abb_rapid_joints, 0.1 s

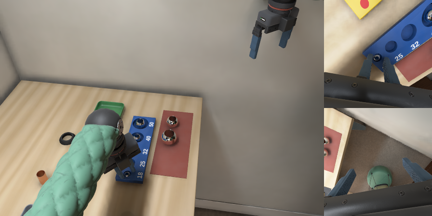R joints 112 36 -95 89 -73 98 -126, 831 -151 273, 0 0 -100, 0 -100 0, 110. L joints 105 57 -109 98 105 -75 39, 806 348 33, 1 -19 -98, 2 -98 19, 25. Torso joints 549. Camera 330 502 734, 64 -36 -68, -50 -87 0
T_ROB_R: MoveAbsJ [112.1,35.8,-95.2,89.1,-72.6,97.9,-126.3], vmax, fine, tool0;
T_ROB_R: g_MoveTo 110.0;
T_ROB_L: MoveAbsJ [104.7,56.5,-109.1,98.2,105.0,-74.8,39.5], vmax, fine, tool0;
T_ROB_L: g_MoveTo 25.2;
Set_torso [548.7];

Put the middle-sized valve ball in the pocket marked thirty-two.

T_ROB_L: MoveAbsJ [105.1,56.6,-108.8,98.1,105.2,-75.4,39.4], vmax, fine, tool0;
